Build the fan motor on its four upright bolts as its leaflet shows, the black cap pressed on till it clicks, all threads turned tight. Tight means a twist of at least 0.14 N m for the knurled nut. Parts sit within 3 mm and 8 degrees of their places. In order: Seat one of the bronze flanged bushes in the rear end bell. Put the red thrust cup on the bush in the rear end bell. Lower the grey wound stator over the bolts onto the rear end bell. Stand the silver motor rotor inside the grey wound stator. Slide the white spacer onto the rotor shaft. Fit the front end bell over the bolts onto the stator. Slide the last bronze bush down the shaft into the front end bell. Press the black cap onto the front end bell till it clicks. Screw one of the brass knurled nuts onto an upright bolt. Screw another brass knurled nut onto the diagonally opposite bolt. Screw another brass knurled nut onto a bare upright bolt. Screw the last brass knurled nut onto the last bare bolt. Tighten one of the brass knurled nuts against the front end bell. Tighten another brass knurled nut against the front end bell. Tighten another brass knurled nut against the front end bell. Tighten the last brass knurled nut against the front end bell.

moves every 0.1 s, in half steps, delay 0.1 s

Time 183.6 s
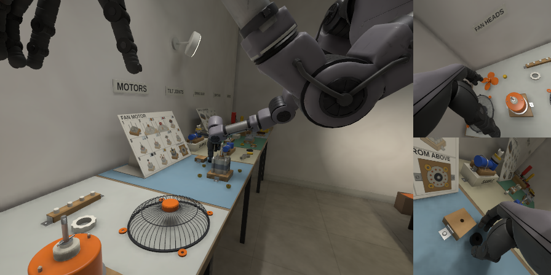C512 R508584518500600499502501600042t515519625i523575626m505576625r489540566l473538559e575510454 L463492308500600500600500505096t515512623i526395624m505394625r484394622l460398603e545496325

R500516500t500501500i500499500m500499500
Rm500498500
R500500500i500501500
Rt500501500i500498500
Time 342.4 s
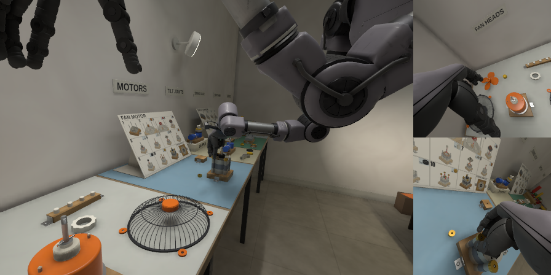C512 R509564463500600500465500594018t514530624i522563625m505562625r488542556l472540551e599523433 L463492308500600500600500505096t515512623i526395624m505394625r484394622l460398603e545496325

R503500500500390500500
R500498500499386501500
R501498501499386501500
R503498503499392501500
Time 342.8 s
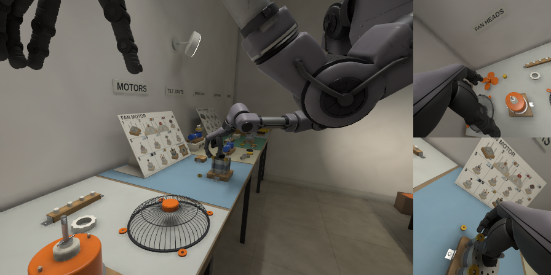C512 R509565463501600500408500540018t514530624i522562625m505562624r488542556l472540551e613512454 L463492308500600500600500505096t515512623i526395624m505394625r484394622l460398603e545496325

R500498500497400500500
R500500500497406500500t501500500i500501500m500502501r500499502l500499502
R500498503499406499500r500499504l500499503
R502498504500404500500
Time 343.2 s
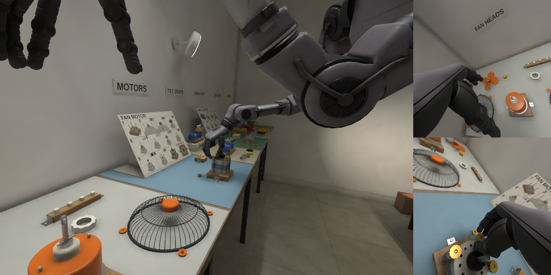C512 R509565463500600500406500465017t515530624i522562625m505562625r488542556l472539551e610496474 L463492308500600500600500505096t515512623i526395624m505394625r484394622l460398603e545496325

R500498506499398501500t497498500
R499498504497392500500
R499498499497388500500
R500498497499390499500t500502500i500501500m500497500r500499506l500499506
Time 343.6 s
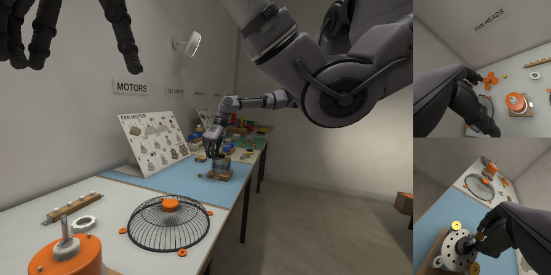C512 R510565464500600501446501416019t515530624i522564625m505564625r488541560l473539554e595495475 L463492308500600500600500505096t515512623i526395624m505394625r484394622l460398603e545496325

R500498500500388497500t501505500m500495500
R499498499500400497500t501502500m500498500r500499505
R499498499500444497500t501503499i500498500m500499499r500500501l500500501
R503500500500496497500t501508498i500495499m500497498r500500498l500500498
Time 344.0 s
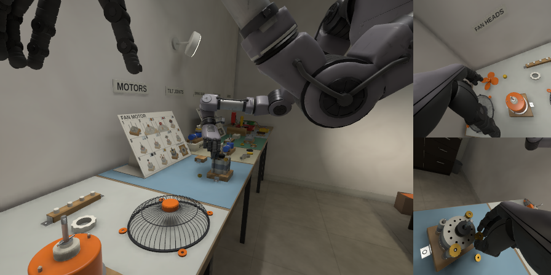C512 R509565464498600500532500405016t515532624i522565625m505561626r489540565l473538559e573503462 L463492308500600500600500505096t515512623i526395624m505394625r484394622l460398603e545496325

R504502501501552499500t501513496i499492498m500495497r500500497
R503500500501592499500r500500497l500500497
R504500498499608499500t502513496i499493498m500495498r500500497
R503500497497610500500t503512496r500500497l500500498
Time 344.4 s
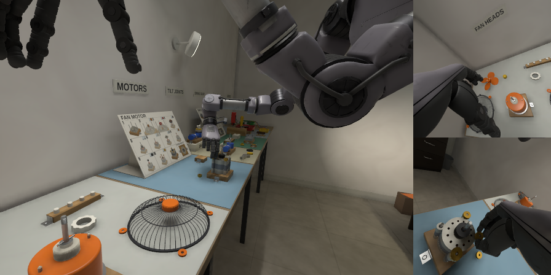C512 R509565464500600501503501400012t514534623i522563625m505559624r489540563l473538557e581501467 L463492308500600500600500505096t515512623i526395624m505394625r484394622l460398603e545496325

R503500497499614499500m500496499r500500497l500500498
R503500497500606500500t504512496r500501497l500500498
R501500496499600501500
R500500494497594503500r500501498l500501498
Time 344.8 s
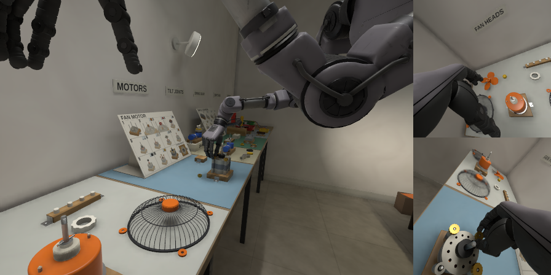C512 R510565464502600501429502429011t514534623i522562625m505559624r489541559l473538554e602493477 L463492308500600500600500505096t515512623i526395624m505394625r484394622l460398603e545496325

R498500493499596504500
R498500493500596503500r500501498l500501498
R497500495500598503500
R496500496501608501500
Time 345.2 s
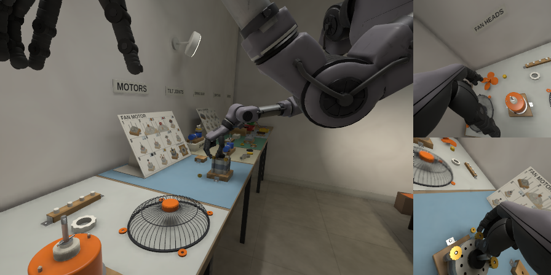C512 R510565464501600500401501483012t514534623i522562625m505558624r488542557l473539553e613500469 L463492308500600500600500505096t515512623i526395624m505394625r484394622l460398603e545496325

R496498496501612501500r500501499l500501499
R493498496501614501500
R494498497501616501500t502507498i500497499m500499499
R493498499503612500500t500501500i500499500m500499500r500499501l500499501
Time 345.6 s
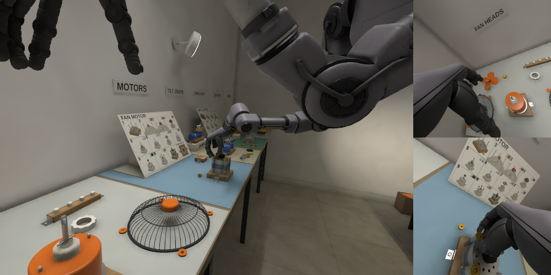C512 R510565464500600499425501567012t514533624i522562625m505558624r488543555l472540551e610517445 L463492308500600500600500505096t515512623i526395624m505394625r484394622l460398603e545496325

R493498499503592500500t501500500i500501500m500501500
R494498497501550499500t501500500i500502500
R497498500500492500500m500501499
R497500500500438500500t500500499
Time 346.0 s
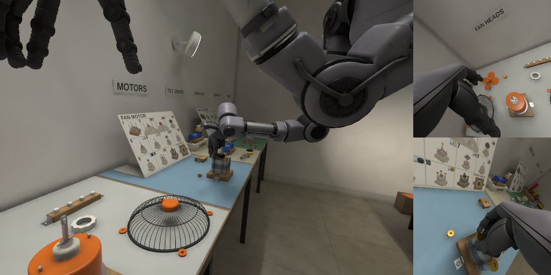C512 R509565463500600500478500598015t514531624i522562625m505560625r488542556l473539552e596523431 L463492308500600500600500505096t515512623i526395624m505394625r484394622l460398603e545496325

R500500500500402500500
R503500500500390500500i500499500m500499500
R503498500499388501500t500501500
R503498500499388501500t500502500
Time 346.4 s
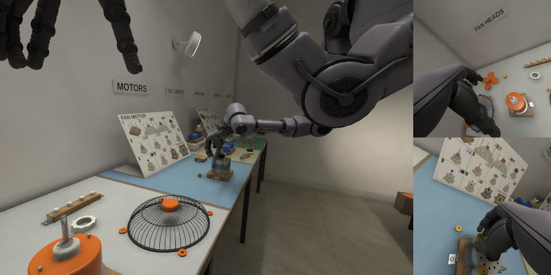C512 R509565463501600500425501567017t514530623i522563625m505561624r488542556l473539552e609518444 L463492308500600500600500505096t515512623i526395624m505394625r484394622l460398603e545496325

R501498501499392501500
R500498500499396501500
R500500500499404501500
R501500501497406500500
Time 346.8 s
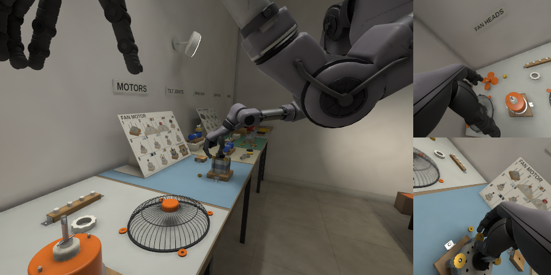C512 R510565463501600501400501502016t514531624i522562625m505561624r488542556l473539552e613501468 L463492308500600500600500505096t515512623i526395624m505394625r484394622l460398603e545496325

R500498503499406499500
R500498506499402499500
R500498506497396500500
R497498503497390500500t497500500
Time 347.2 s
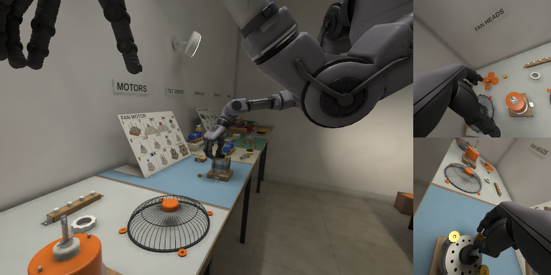C512 R510565463501600502429502430015t516532624i522562625m505561624r488542556l473539552e602493477 L463492308500600500600500505096t515512623i526395624m505394625r484394622l460398603e545496325

R499498499497388500500t500498501i500502501m500501501r500499502l500500502
R501498499499388499500t501501501m500502501r500498510l500499508
R500498500500388497500t502502500i500499500m500500501l500499507
R499498499500416497500t501508498i500495499m500496499r500500505l500500503
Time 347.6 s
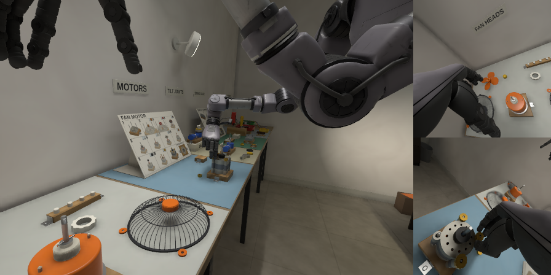C512 R510565464498600500503500400018t514531624i522565626m505562625r489541560l473538555e582501468 L463492308500600500600500505096t515512623i526395624m505394625r484394622l460398603e545496325

R500498497498460496500t501513496i499492498m500493497r500500497l500500497
R503500500501518496500t501514496i499492498m500493497r500500497l500500497
R503500500501568499500r500500497l500500498
R503500500500596500500r500500497l500500498
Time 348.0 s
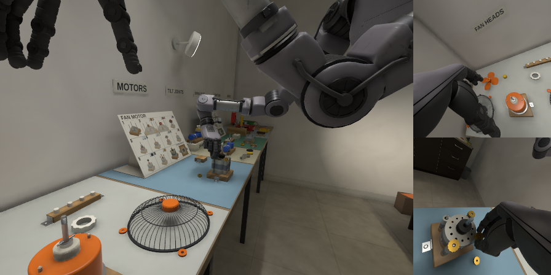C512 R509565464499600499537499407012t515533624i522562625m505559624r489540563l473538557e573503461 L463492308500600500600500505096t515512623i526395624m505394625r484394622l460398603e545496325

R503500500499604499500
R503500497499606499500t503513496r500501497l500500498
R503500497500606500500r500501497l500501498
R503500497499604501500
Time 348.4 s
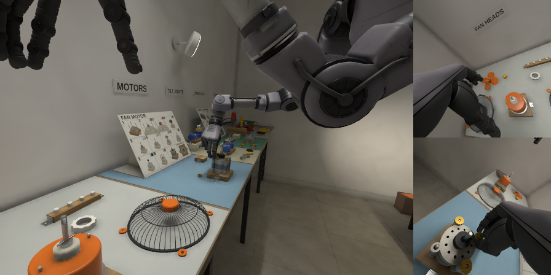C512 R509565464501600501461501408012t514534624i522562625m505559624r489540559l473538554e593496474 L463492308500600500600500505096t515512623i526395624m505394625r484394622l460398603e545496325

R501500496499596501500
R498500496500592503500r500501499l500501498
R498500496500592503500
R497500495500592503500
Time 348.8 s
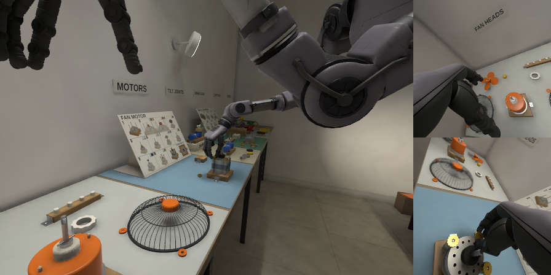C512 R510565464502600500413501450012t514534624i522562625m505559624r488541557l473539553e608494476 L463492308500600500600500505096t515512623i526395624m505394625r484394622l460398603e545496325

R497500495500598503500
R496500496501604501500t503511497i500495499m500496499r500501499
R494500497501606501500t502504499i500499500m500499500r500501500
R496498499501602501500t501500500i500501500m500500499r500499500
